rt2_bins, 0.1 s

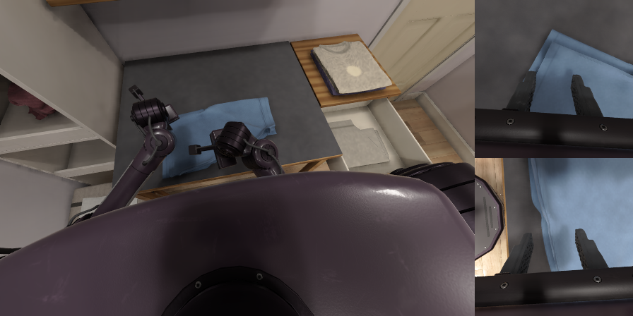R 357 11 243, 29 26 -92, 94 9 32, 53. L 518 179 255, 50 15 -85, 37 -93 6, 44. Base. Camera 110 -11 776, 38 -8 -92, -20 -98 0

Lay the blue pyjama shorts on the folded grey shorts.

0 128 128 128 128 128 128 133 128 128 128 128 128 128 153 128 128 128
